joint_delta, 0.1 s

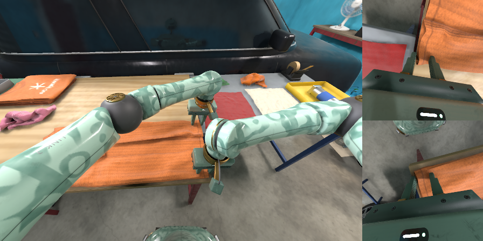R joints 96 33 -99 133 104 -96 128, 347 -81 815, 0 9 -100, -6 99 9, 33. L joints 94 -14 -89 45 114 -110 99, 567 -76 814, 0 9 -100, -6 99 9, 33. Torso joints 218. Base. Head 0 49. Camera 198 0 1249, 66 0 -75, 0 -100 0

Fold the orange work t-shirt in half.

R498496501493504502496494 L499505501503504497499494 B500500500 E500499
